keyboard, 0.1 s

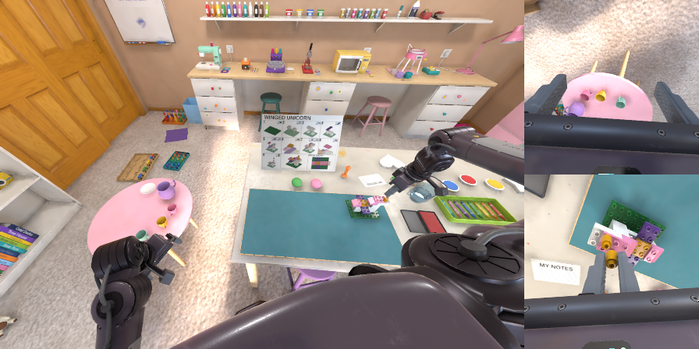R 517 574 416, -6 99 10, -88 -1 -47, 14. L -304 574 167, -7 96 26, -54 18 -82, 110. Base. Head -22 48. Camera 732, 0 74 67, 100 0 0

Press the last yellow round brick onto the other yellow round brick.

R> d1 f3 x14
